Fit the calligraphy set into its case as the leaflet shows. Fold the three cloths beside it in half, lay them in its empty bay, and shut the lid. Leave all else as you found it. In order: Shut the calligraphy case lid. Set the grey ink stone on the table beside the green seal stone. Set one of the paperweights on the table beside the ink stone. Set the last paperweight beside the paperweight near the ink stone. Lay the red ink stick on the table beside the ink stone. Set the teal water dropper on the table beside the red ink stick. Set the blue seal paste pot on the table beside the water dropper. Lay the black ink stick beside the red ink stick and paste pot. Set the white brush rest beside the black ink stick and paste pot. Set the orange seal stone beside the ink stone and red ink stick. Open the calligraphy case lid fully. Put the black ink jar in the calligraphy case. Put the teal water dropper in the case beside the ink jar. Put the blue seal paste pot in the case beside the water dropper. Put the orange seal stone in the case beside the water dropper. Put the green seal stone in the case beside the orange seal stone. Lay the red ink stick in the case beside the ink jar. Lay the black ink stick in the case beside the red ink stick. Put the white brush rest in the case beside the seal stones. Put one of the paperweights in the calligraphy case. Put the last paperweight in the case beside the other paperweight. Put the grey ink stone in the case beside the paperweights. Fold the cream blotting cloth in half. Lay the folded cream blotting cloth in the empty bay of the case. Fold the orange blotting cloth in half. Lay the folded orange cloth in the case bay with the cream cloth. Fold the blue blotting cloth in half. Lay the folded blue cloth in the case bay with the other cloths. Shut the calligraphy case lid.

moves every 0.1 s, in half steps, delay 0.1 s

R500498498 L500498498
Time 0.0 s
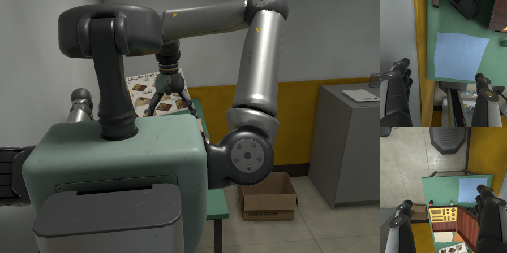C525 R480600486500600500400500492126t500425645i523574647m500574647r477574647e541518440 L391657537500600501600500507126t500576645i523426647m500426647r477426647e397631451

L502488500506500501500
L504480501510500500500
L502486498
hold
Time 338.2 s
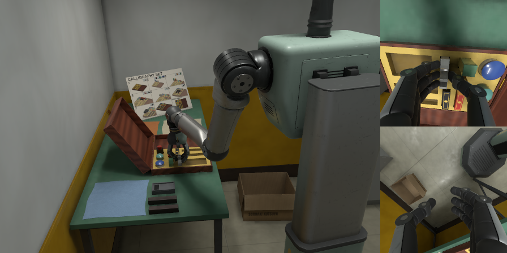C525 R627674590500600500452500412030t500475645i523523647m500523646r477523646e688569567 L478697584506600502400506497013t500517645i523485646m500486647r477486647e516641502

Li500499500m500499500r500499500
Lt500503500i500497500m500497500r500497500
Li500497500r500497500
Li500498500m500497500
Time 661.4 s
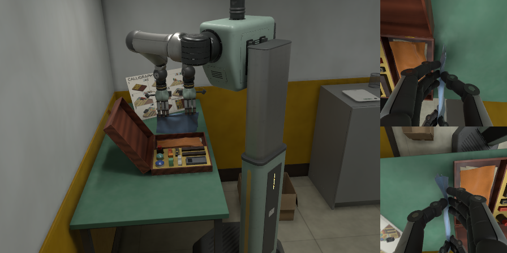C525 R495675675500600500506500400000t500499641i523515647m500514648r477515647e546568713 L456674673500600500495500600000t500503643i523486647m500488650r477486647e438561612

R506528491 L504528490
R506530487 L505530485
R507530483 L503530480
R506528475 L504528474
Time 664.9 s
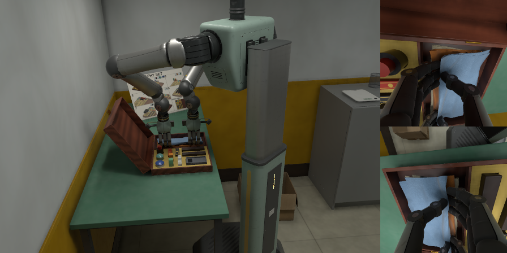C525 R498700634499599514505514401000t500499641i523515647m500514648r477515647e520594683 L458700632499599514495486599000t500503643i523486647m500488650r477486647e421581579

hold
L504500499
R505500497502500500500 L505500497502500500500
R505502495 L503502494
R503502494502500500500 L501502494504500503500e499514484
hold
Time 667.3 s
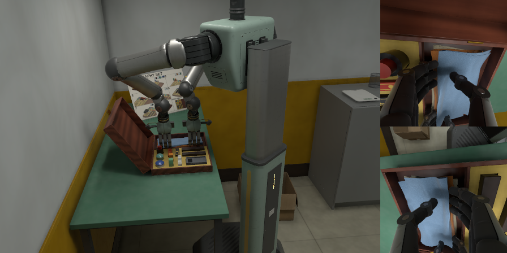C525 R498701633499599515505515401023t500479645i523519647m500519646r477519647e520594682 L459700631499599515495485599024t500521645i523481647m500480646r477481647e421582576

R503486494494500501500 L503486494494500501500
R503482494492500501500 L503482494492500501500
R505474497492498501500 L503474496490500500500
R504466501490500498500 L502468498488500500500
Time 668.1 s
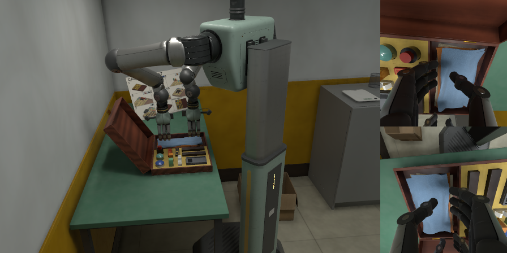C525 R498685635500600502502502400023t500479645i523520647m500519646r477519647e524581693 L458687630500600502495498600024t500521645i523481647m500480646r477481647e421573581

R490456563496530497500 L504446499496496501500
R488468571498534498500 L506448491496494499500
R486472573501536496500 L507448485498492500500
R487472569501536496500 L507448483500492500500
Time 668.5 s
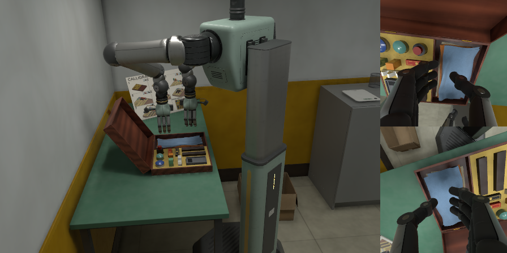C525 R496678648502600500481500402023t500479645i523520647m500519646r477519647e530576701 L459677629500600500491500600024t500521645i523481647m500480646r477481647e420568580

R487472569501536496500 L507448481500492500500
R486472571500536498500e528464525 L509448481500490500500e496466485
R489472569498536498500e527454523 L509448481500490500500
R491470565496534497500e527464521 L509450481498492500500
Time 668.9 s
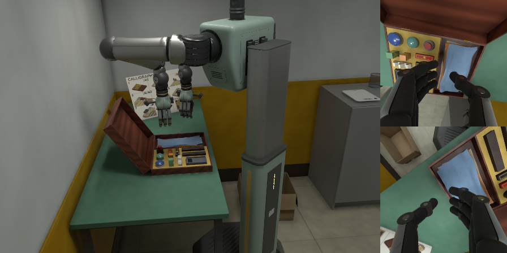C525 R492672663504600499455501411023t500479645i523520647m500519646r477519647e537570707 L460665625500600501484499599024t500521645i523481647m500480646r477481647e418561576

R494464562496536499500e535478524 L507452483498492500500
R499464557494536501500e538482526 L507458485500492500500
R502462553492534501500e541480525 L506468489
R502462553492534501500e541486521 L505480493500498500500
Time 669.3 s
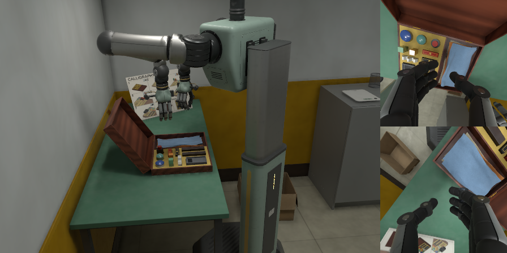C525 R491664677504600493433498426023t500479645i523520647m500519646r477519647e545563713 L461656622500600501478499598024t500521645i523481647m500480646r477481647e418555572

R499464555494536499500e534484518 L503490496498498500500
R499466555494534499500e528470513
R502464553492534501500e533470511
R502460551492536501500 L502498498
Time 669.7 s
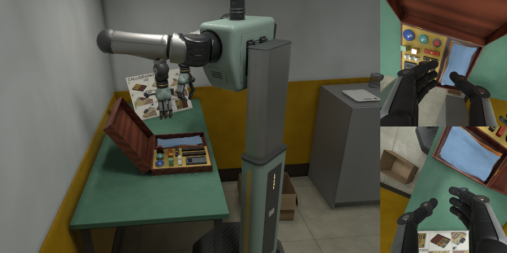C525 R490657689501599487416494446023t500479645i523520647m500519646r477519647e553559716 L461654621500600500477500597024t500521645i523481647m500480646r477481647e418553571

R509464546490534500500
R514468541486532500500
R516468541486534500500
R514468537486534500500
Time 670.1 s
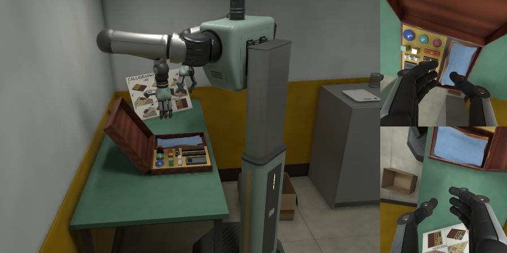C525 R492649699497598478405490471023t500479645i523520647m500519646r477519647e563556719 L462654621500600500477500597024t500521645i523481647m500480646r477481647e418553571

R514468537486532502500
R516470537486532502500
R516470537484532499500
R517470535484532499500
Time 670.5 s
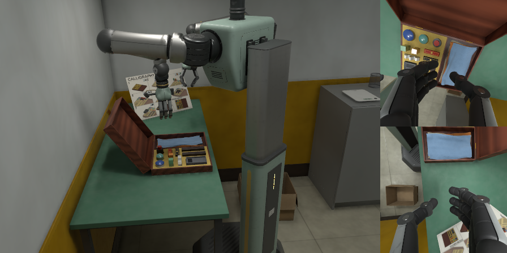C525 R495642708489594468401488500023t500479645i523520647m500519646r477519647e574556722 L462654621500600500477500597024t500521645i523481647m500480646r477481647e418553572

R519472533484530499500
R525476530482530499500
R528478529480530501500e535502500
R530480529480530501500
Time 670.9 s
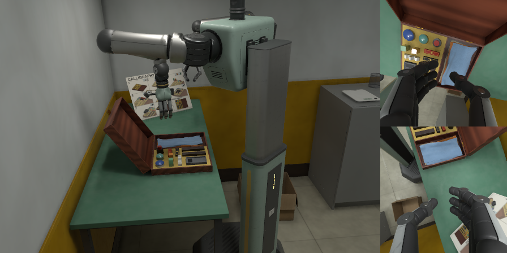C525 R499637715482590460403490522023t500479645i523520647m500519646r477519647e581557723 L462654621500600500477500597024t500521645i523481647m500480646r477481647e418553572

R530480527480530499500
R530480527480530499500
R528482527480528501500
R530480525478528500500
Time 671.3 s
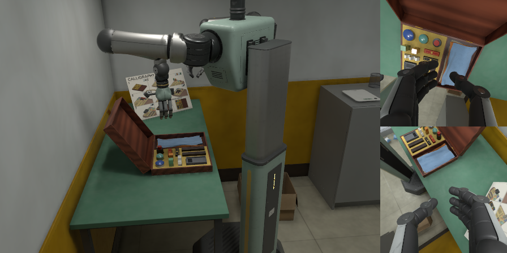C525 R506632722470582451412496547023t500479645i523520647m500519646r477519647e592558723 L462654621500600500477500597024t500521645i523481647m500480646r477481647e418553571

R534482526478528498500
R537484524478528498500
R539486523478526500500
R543486523476526500500
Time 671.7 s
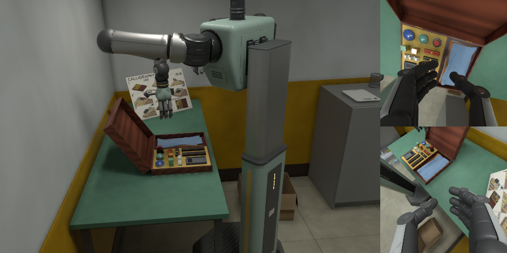C525 R512629727461575446422505562023t500479645i523520647m500519646r477519647e599560722 L462654621500600500477500597024t500521645i523481647m500480646r477481647e418553571

R545486523476526500500
R545488523476528500500e536500490
R543488521476526500500e532494491
R542486519476524500500
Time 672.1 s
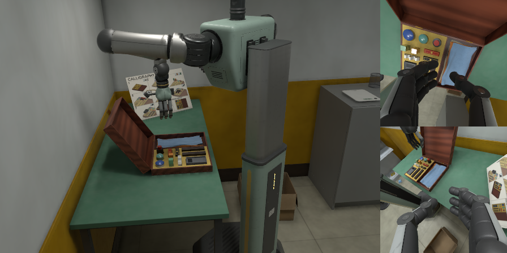C525 R522627733450564442436518575023t500479645i523520647m500519646r477519647e608562720 L462654621500600500477500597024t500521645i523481647m500480646r477481647e418553571

R534490516482520499500
R525494510488514500500
R513494504492508501500
R508496501494506499500
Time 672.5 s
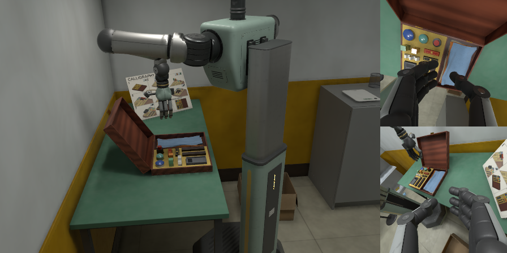C525 R528625737442556442447528580023t500479645i523520647m500519646r477519647e614562718 L462654621500600500477500597024t500521645i523481647m500480646r477481647e418553572

hold
hold
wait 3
R499496494 L501500496
R497496491
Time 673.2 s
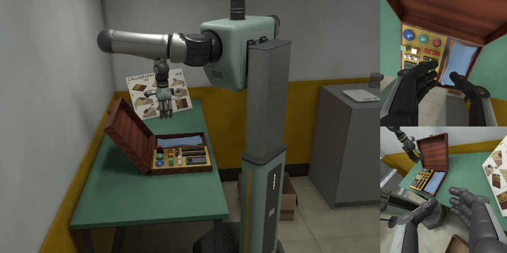C525 R529625737441556442448530580023t500479645i523520647m500519646r477519647e615563718 L462654621500600500477500597024t500521645i523481647m500480646r477481647e418553572

R499498494
L499498496
hold
hold
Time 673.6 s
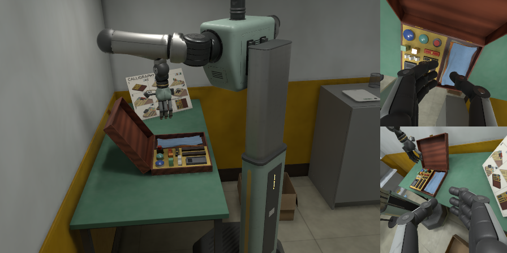C525 R529625737441556442448529580023t500479645i523520647m500519646r477519647e615563718 L462654621500600500477500597024t500521645i523481647m500480646r477481647e418553571

B499500505
B499500514
B498501525
B496502535
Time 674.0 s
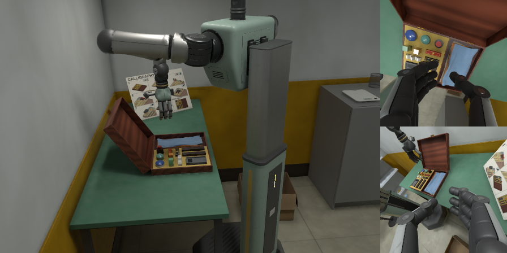C525 R523625736443555439445529578023t500479645i523520647m500519646r477519647e610563720 L461654617500600500474500596024t500521645i523481647m500480646r477481647e418553565

B495502544
B494502552
B494502559
B493502566
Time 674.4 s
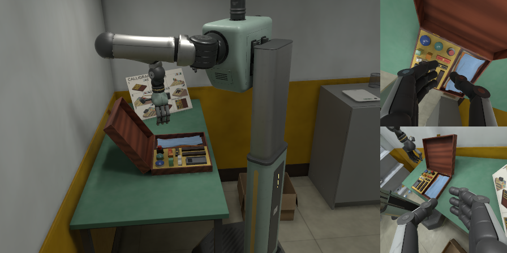C525 R500625726453556431434529569023t500479645i523520647m500519646r477519647e589563724 L457654599500600500459500591024t500521645i523481647m500480646r477481647e424553541

B492502570
B492503576
B492503577
B492503580
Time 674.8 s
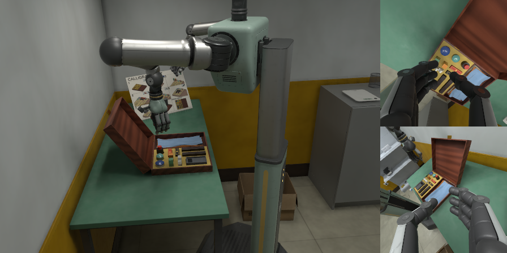C525 R471625706470555422420530552023t500479645i523520647m500519646r477519647e558563725 L458654573500600500439500579024t500521645i523481647m500480646r477481647e438553509

B491502578
B492502578
B492502576
B493503569
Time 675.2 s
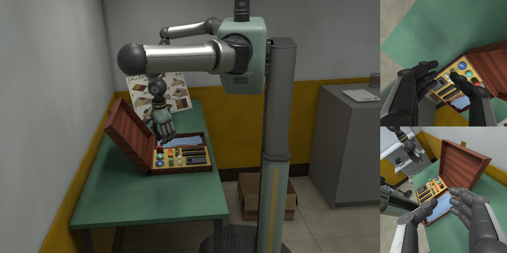C525 R449624683487556418411529534023t500479645i523520647m500519646r477519647e533563720 L464654550500600500424500565024t500521645i523481647m500480646r477481647e455553486

B493503566
B494502558
B494501550
B495501543
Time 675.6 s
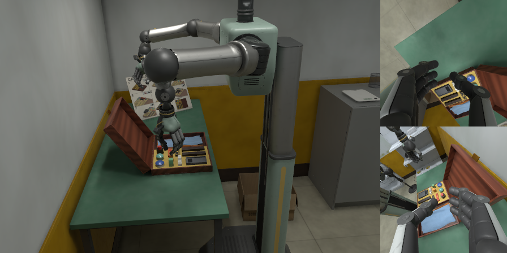C525 R433624657503556417406530516023t500479645i523520647m500519646r477519647e508563710 L473654529500600500413500549024t500521645i523481647m500480646r477481647e477553465

B496501534
B498501524
B499501513
hold
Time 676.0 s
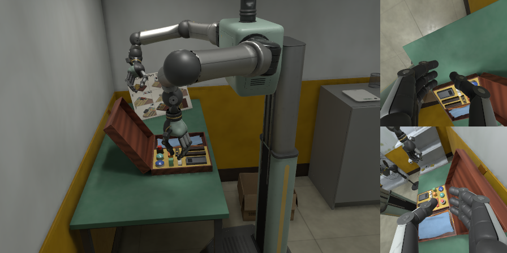C525 R427624644511556418405529507023t500479645i523520647m500519646r477519647e494563701 L479654521500600500409500541024t500521645i523481647m500480646r477481647e492553455

hold
hold
hold
hold
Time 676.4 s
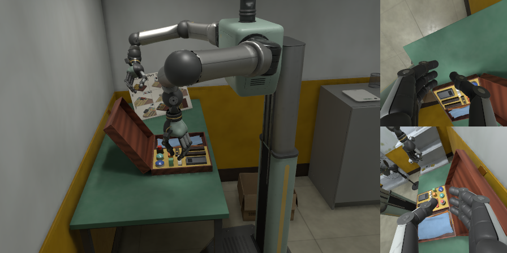C525 R427625644511556418405529507023t500479645i523520647m500519646r477519647e494563702 L479654521500600500409500541024t500521645i523481647m500480646r477481647e492553455

hold
R495498495
R487498494
R479498491
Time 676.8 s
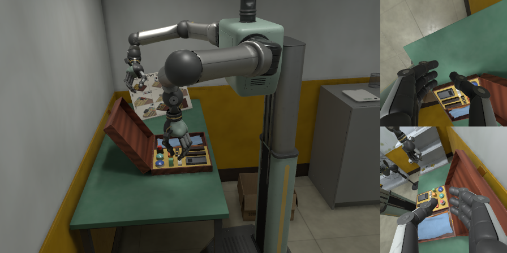C525 R426625644511556418405529507023t500479645i523520647m500519646r477519647e494563701 L479654521500600500409500541024t500521645i523481647m500480646r477481647e492553455

R471500489
R456500485e450488461
R444498481500502500500e441484450
R434498479
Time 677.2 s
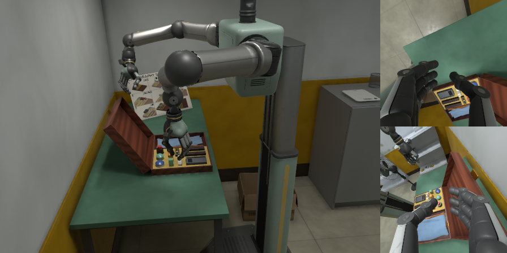C525 R416625641511555417405530508023t500479645i523520647m500519646r477519647e483561693 L479654521500600500409500541024t500521645i523481647m500480646r477481647e492553455

R429502476
R427508474502502500500
R431514473502502502500
R444526471
